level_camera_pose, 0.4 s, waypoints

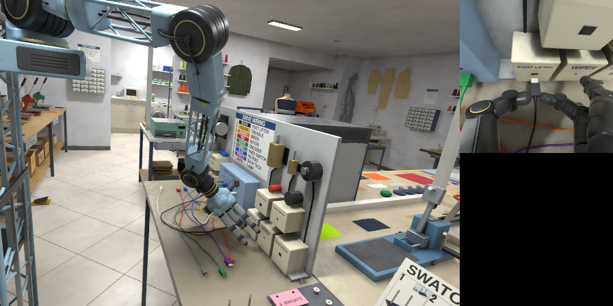R 98 498 912, 67 73 15, 31 -9 -95, 12, tips 0 -20 159, 30 92 177, 0 15 161, -30 92 177. Base. Camera 565, 3 24 97, 99 -11 0
R525625478567573515531491405012t500500500i500500500m500500500r500500500 B500500500

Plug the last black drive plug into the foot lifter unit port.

R525625478568571516532490406001t500510495m500484490
